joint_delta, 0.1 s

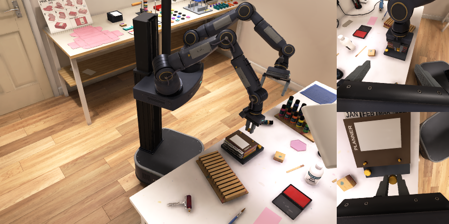R joints -36 75 -55 83 46 49 -86, 546 -143 842, 0 0 -100, -89 45 0, 20. L joints -3 54 2 67 28 63 69, 590 16 1013, -6 -72 -69, -98 17 -10, 110. Torso joints 572. Base. Camera 623 -1262 1826, -35 69 -64, 89 45 0

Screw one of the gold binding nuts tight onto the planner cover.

R481458486516467526464480 L500500500499500500501500 B500500500
